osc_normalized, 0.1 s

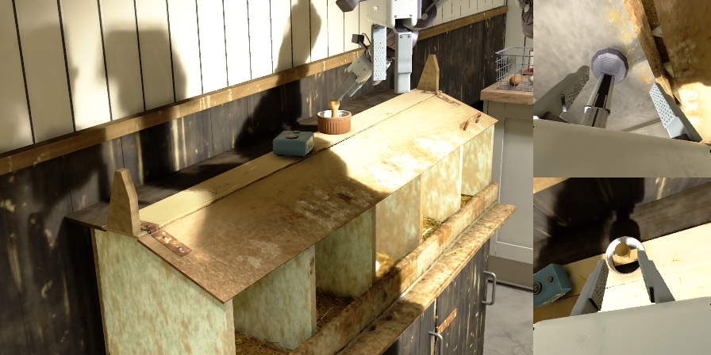R 332 -753 460, 47 -52 -71, -74 -68 0, 48. L 439 -74 631, 0 0 -100, 0 -100 0, 104. Camera 824 1034 854, -15 -94 -31, -98 17 -4

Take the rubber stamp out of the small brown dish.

[0.028, -0.032, -0.045, 0.000, 0.000, 0.000, 0.15, 0.002, -0.003, 0.000, 0.000, 0.000, 0.000, -1.00]
